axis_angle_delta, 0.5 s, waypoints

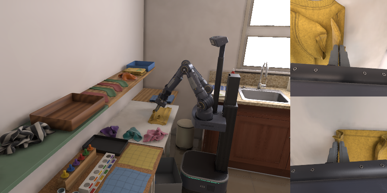R 562 -202 794, 43 2 -90, -90 -5 -43, 4. L 521 100 844, 43 1 -90, 90 -2 43, 2. Base. Camera 70 2009 1670, 27 -90 -33, -96 -29 1

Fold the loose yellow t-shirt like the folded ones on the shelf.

right position: -1.5 -0.1 -2.2; rotation: 0.09 -1.00 0.01 8.9; gripper: 0.1
left position: -6.7 -0.6 -5.9; rotation: 0.42 -0.81 -0.41 10.7; gripper: 0.3
base: 0.0 0.0 0.0
